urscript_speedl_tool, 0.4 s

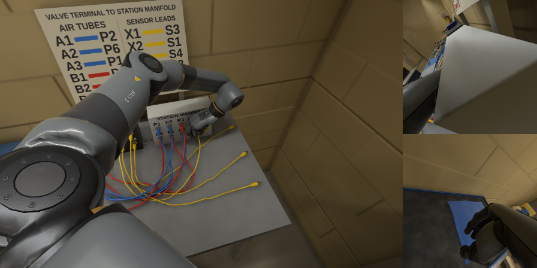R 541 334 -94, -1 100 0, 83 1 -55, 23, tips 17 27 123, 25 66 124, 6 66 125, -13 40 67. L -19 593 540, -9 99 6, 95 7 31, 8, tips 17 -34 123, 24 -57 125, 6 -58 123, -14 -42 57. Base. Head 35 48. Camera 650, 0 74 67, 100 0 0

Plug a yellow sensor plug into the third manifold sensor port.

speedl(in_tool([0.000, 0.000, 0.000, 0.00, 0.00, 0.00]), a=5) # right
rq_move(196) # right
set_thumb([0.000, 0.000, 0.000]) # right
set_index([0.000, 0.000, 0.000]) # right
set_middle([0.000, 0.000, 0.000]) # right
set_ring([0.000, 0.000, 0.000]) # right
speedl(in_tool([0.012, 0.001, 0.001, 0.00, 0.00, 0.00]), a=5) # left
rq_move(229) # left
set_thumb([-0.008, 0.056, 0.020]) # left
set_index([0.003, -0.038, 0.013]) # left
set_middle([0.000, -0.024, 0.010]) # left
set_ring([0.000, 0.000, 0.000]) # left
set_base([0.000, 0.000, 0.000])
set_head([0.00, 0.00])
